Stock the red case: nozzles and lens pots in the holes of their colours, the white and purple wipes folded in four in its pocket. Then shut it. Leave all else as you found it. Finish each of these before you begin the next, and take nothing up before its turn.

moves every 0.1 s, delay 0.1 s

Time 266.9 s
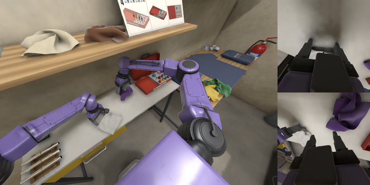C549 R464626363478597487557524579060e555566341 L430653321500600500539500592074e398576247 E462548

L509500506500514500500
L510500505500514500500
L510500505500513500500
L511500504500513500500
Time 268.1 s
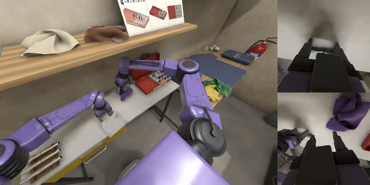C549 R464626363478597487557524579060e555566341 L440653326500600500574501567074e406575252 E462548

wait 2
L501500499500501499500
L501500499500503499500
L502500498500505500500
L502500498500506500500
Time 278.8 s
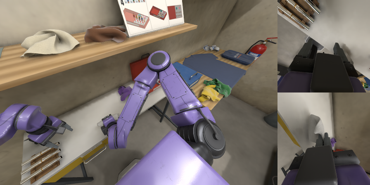C549 R450626311449558563464419546007e519553335 L404623282500600500536500593074e377559203 E462548

R500488529497500498500e535497507
R500490530498500498500e534499507
R501492529498500498500
R501493526498500498500
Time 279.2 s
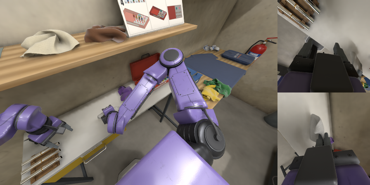C549 R450622321451562561462421548007e532552338 L404624282500600500536500593074e377559203 E462548

R501494521
R500496514499500499500
R500498508499500499500
R500499503
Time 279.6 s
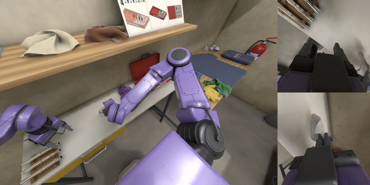C549 R450620328452564560460423550007e539552339 L404624282500600500536500593074e377559203 E462548

hold
hold
hold
hold
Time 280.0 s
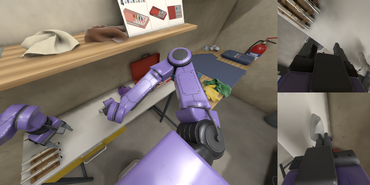C549 R450620329452564560460423550007e540551339 L404624282500600500536500593074e377559203 E462548

hold
hold
R505499507499500499500
R511497515498500499500
R518495526497500498500
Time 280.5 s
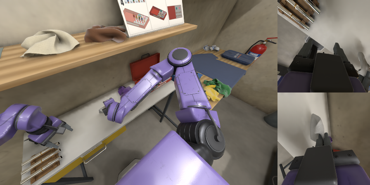C549 R450620329452564560460424550007e541551339 L404624282500600500536500593074e377559203 E462548

R523494532496500497500e546508498
R525494536496500497500e549511496
R526494537496500497500e548512493
R526493537496500497500e544510490
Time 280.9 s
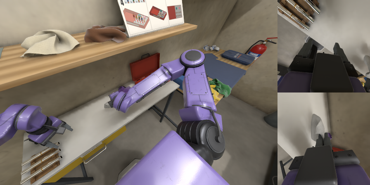C549 R457618339454568557457427553007e556554338 L404624282500600500536500593074e377559203 E462548

R526494537496501496500e540512490
R526494537496501496500
R527496537496500496500
R527497537496500497500
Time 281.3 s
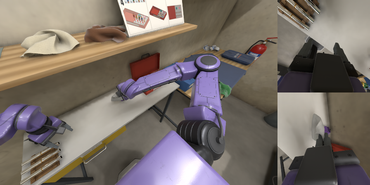C549 R466616353457573553454432557007e571558335 L404623282500600500536500593074e377559203 E462548

R528498536497500498500
R528499536497501498500
R528499536497500497500
R528499536497500497500
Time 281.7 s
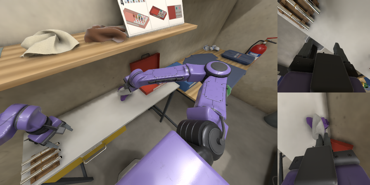C549 R476615366460577550452436560007e581563331 L404623282500600500536500593074e377559203 E462548

R528499537497500497500
R528500536497501497500
R528500536497501497500
R529501535497500498500
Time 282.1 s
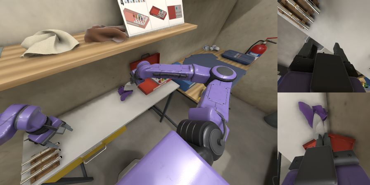C549 R486615379462580547450440562007e586566328 L404623282500600500536500593074e377559203 E462548

R529501536497500498500
R530503535497500498500
R530504534497500497500
R531506533498500497500
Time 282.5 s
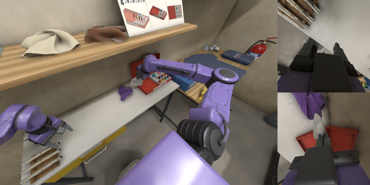C549 R496615392465583544449444565007e588567327 L404623282500600500536500593074e377559203 E462548

R532507532498500497500
R530508529498501498500
R527508526497501498500
R521507520
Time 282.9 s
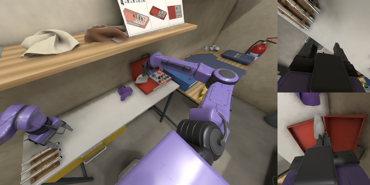C549 R507618404467585541447448566007e589568326 L404623282500600500536500593074e377559203 E462548

R515504515499500498500
R509502508
hold
hold
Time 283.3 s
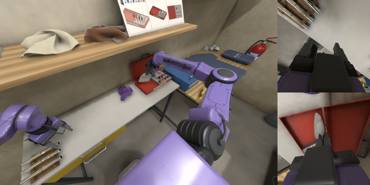C549 R513620410469587539446450567007e588567327 L404623282500600500536500593074e377559203 E462548

hold
hold
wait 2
R498504501500500501500
R496508502
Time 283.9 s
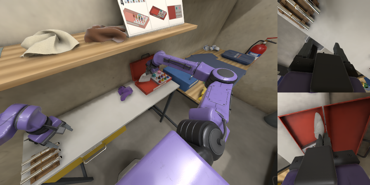C549 R514620410469587540446450567007e588568327 L404623282500600500536500593074e377559203 E462548

R494515503501500501500
R494518503502499502500
R496521500502499502500
R499521497503500503500
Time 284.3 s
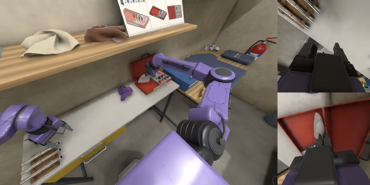C549 R512624411468586540446448567007e587568328 L404623282500600500536500593074e377559203 E462548

R503519492504500504500
R506517489505500504500
R509514487505500504500
R510513485505500504500
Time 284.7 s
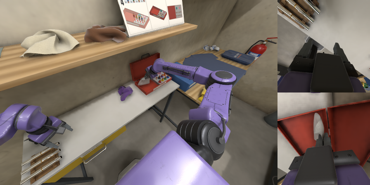C549 R512631409464582544449443564007e590571326 L404623282500600500536500593074e377559203 E462548

R511511484505500504500
R511509484505500504500
R512508484504500504500
R512507483504500503500e518512478
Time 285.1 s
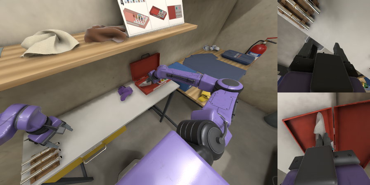C549 R516635404460578549451437561007e597577319 L404623282500600500536500593074e377559203 E462548

R512506484504500503500e516513477
R511505485503500503500e514510479
R509503489503500503500
R506503492
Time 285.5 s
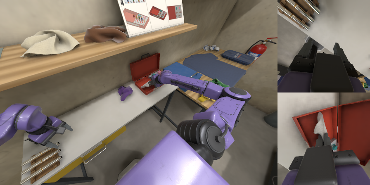C549 R520638398457574553454432558007e603582311 L404624282500600500536500593074e377559203 E462548

R503502496
hold
R500500499
hold
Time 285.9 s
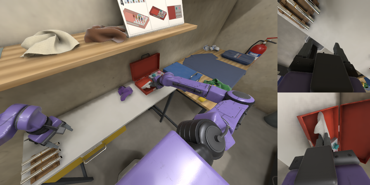C549 R522639396456572554455431557007e605583308 L404624282500600500536500593074e377559203 E462548

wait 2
R500503500
R500506501
R500510501501500500500
R500512502
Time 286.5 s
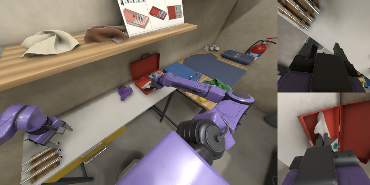C549 R522639396456572554455431557007e605583308 L404624282500600500536500593074e377559203 E462548

R499514502
R498513505500500499500
R496511507
R494510508499500499500
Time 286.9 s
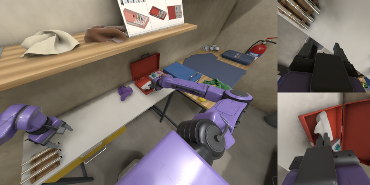C549 R522644397456572554455430556007e603582310 L404624282500600500536500593074e377559203 E462548

R493508509499500499500
R493507509
R494506510499500499500
R494505509499500499500
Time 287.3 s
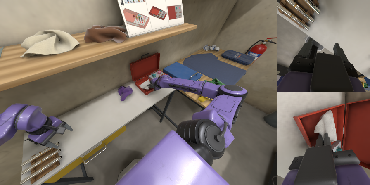C549 R519647400457573553454432557007e600580315 L404624282500600500536500593074e377559203 E462548

R495504507
R496503504
R498502502
hold
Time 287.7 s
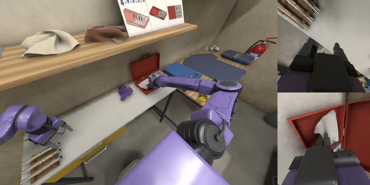C549 R518649403458574553453433557007e597577319 L404624282500600500536500593074e377559203 E462548

hold
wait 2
R499500502
R497501504
R496501504
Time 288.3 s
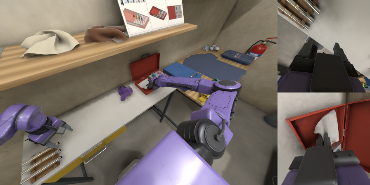C549 R517649403458574553454433557007e596577320 L404624282500600500536500593074e377559203 E462548

R496501504500500500517
R496498504
R496496505
R498499502499500499500
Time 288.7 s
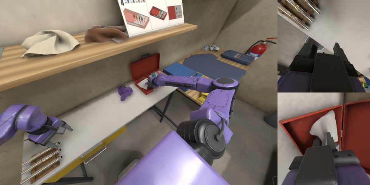C549 R516648405458573553454432557023e595576322 L404624282500600500536500593074e377559203 E462548

hold
R501497499
R504493496
R506488492
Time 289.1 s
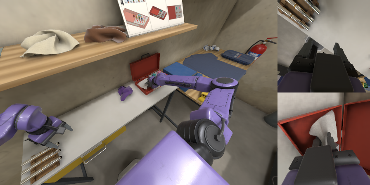C549 R515648405458574552453433558024e594576322 L404624282500600500536500593074e377559203 E462548

R508485490
R508485489
R509484490
R508483491499500499500
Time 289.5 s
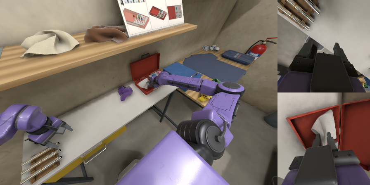C549 R518643402458574553453433558024e598578317 L404624282500600500536500593074e377559203 E462548

R508482492497500498500
R507481495496500498500
R507481497496500497500
R506482498496500497500
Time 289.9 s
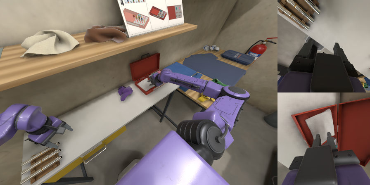C549 R521636400460577550452436560024e601581313 L404624282500600500536500593074e377559203 E462548

R505483499496500497500
R504487499497500497500
R503490499498500498500
hold
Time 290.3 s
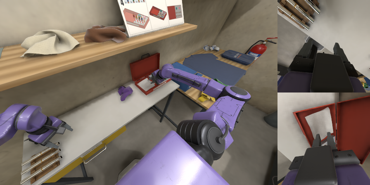C549 R523631399463580547450440562024e602581313 L404624282500600500536500593074e377559203 E462548

R500498500499500500500
R500500500
hold
hold
R493498498498502499500
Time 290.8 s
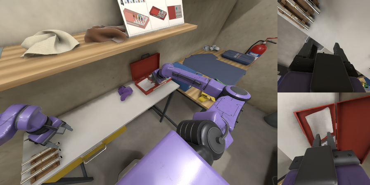C549 R523630399463581546449441563024e602581313 L404624282500600500536500593074e377559203 E462548

R486497495497506498500
R475495491494510496500
R469494489493512495500
R465493488492513495500
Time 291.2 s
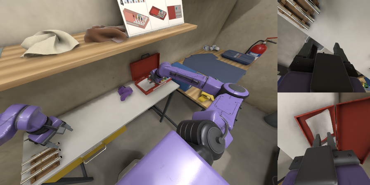C549 R519629397467583545452444568024e599578316 L404624282500600500536500593074e377559203 E462548

R465495488492514495505
R466497488490514496500
R467498489489514498500
R468499491488514501500
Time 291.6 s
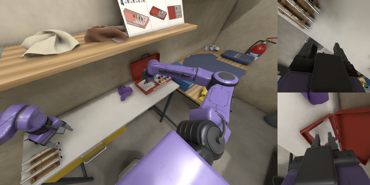C549 R507627393480589541462454580029e589570327 L404624282500600500536500593074e377559203 E462548

R469501492487514502500
R470502492487513503500
R470503493487513503505
R470503493487513503500
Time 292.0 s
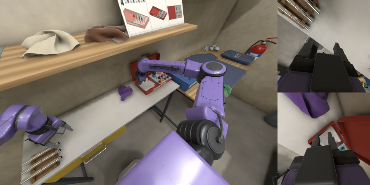C549 R496627390485594530477468592029e576562334 L404624282500600500536500593074e377559203 E462548

R470504493486513503503
R470504493486513503500e469497510
R470503493487513504500
R472503493488512503500
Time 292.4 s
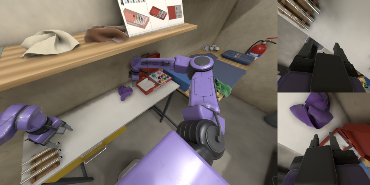C549 R485629387486598516494483598037e564559338 L404624282500600500536500593074e377559203 E462548

R474502494489511503503
R480501495492508502500
R485501497494506502500
hold
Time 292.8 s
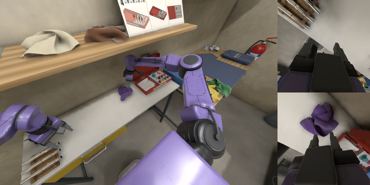C549 R475630385484599504508497600040e555559340 L404624282500600500536500593074e377559203 E462548

R497500499
hold
hold
hold
R500504503500500499496
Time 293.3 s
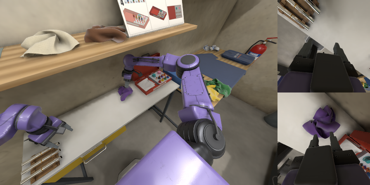C549 R473630385483599502510500599040e553559340 L404624282500600500536500593074e377559203 E462548

R500509506500500498488
R500514509499501497500
R499517512500501497492
R498519513500500497500
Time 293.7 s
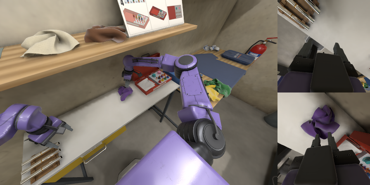C549 R473632386485599501511500599028e550560341 L404624282500600500536500593074e377559203 E462548

R498520513500500497492
R499520512500500496500
R499521511500500496500
R499522509500500497500
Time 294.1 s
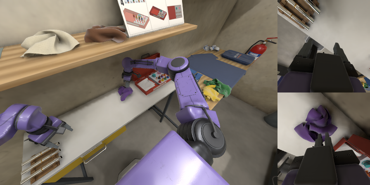C549 R473639391489599501511500599012e544563342 L404624282500600500536500593074e377559203 E462548

R500523506
R500522503500500499500
R500520502e495514501
R500516501e496512501
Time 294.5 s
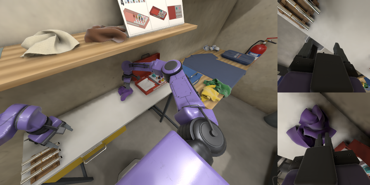C549 R473647393492600500511501599012e538567342 L404624282500600500536500593074e377559203 E462548

R500511501
hold
R500502500
hold
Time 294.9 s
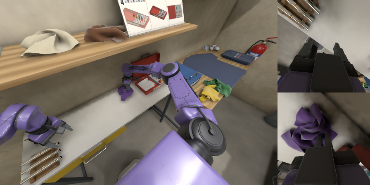C549 R473652394493600500511500599012e537570342 L404623282500600500536500593074e377559203 E462548

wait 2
R500501500
R500502500
R500503500
R500503500500500499500
R500503500
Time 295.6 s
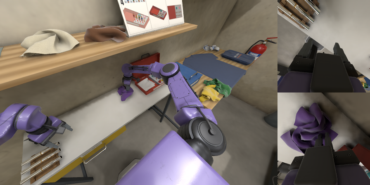C549 R472652394492600501511500599012e537570342 L404623282500600500536500593074e377559203 E462548

R500502499
R500502495
R501502491
R502502487
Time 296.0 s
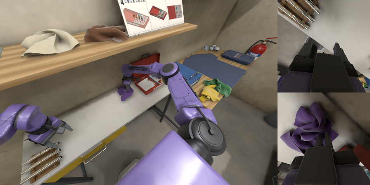C549 R472652394493600501511500599012e537570342 L404623282500600500536500593074e377559203 E462548

R503502484500500500500
R502502483
R502502482
R502502482
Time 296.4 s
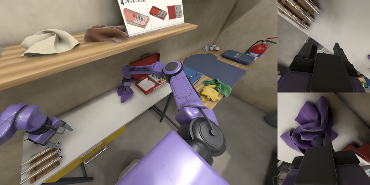C549 R473652389493600501511500599012e541568342 L404623282500600500536500593074e377559203 E462548

R503503482
R503503482
R503502482
R502502483
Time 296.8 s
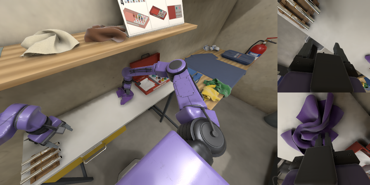C549 R474652383493600501511500599012e544566342 L404623282500600500536500593074e377559203 E462548

R502503486
R502503489
R502503492
hold
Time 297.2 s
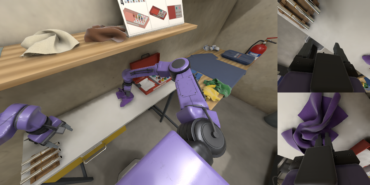C549 R474652377493600501511500599012e547564342 L404623282500600500536500593074e377559203 E462548

hold
hold
R500499500499500499503
R500495501499500499510
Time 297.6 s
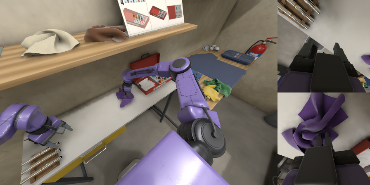C549 R475652377493600501511500599012e547564342 L404623282500600500536500593074e377559203 E462548

R500490503498500498500
R500486505497499498509
R500485509497499497500
R500487512496499497506
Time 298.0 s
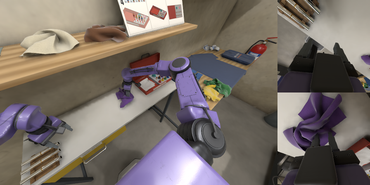C549 R475650377495600499511502599031e546563341 L404623282500600500536500593074e377559203 E462548

R500490514496500497500
R501493514496500497503
R501495511497500498500
R501496508498500498500
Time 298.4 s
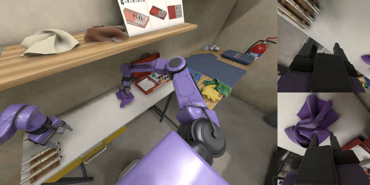C549 R475646382498600494511507599040e542563342 L404623282500600500536500593074e377559203 E462548

hold
hold
hold
hold
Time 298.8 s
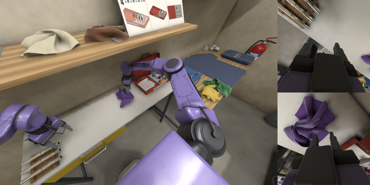C549 R475645384500600492511508599040e540563342 L404623282500600500536500593074e377559203 E462548

hold
R500501500
R501503500500501501500
R501506500
R502507500500502500500
R502507500500502500500
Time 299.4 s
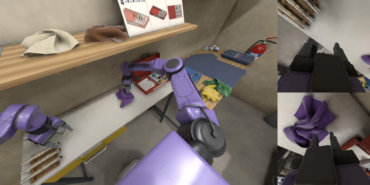C549 R475646384499600492512508599040e540564342 L404623282500600500536500593074e377559203 E462548

R502506501500502500500
R502506501500502500500
R502507501501502500500
R501507500501502501500
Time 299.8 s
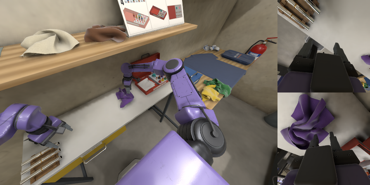C549 R476648384499600492514508599040e540565342 L404623282500600500536500593074e377559203 E462548

R501507500
R501506500500501500500
R501505500500501500500
R501505500
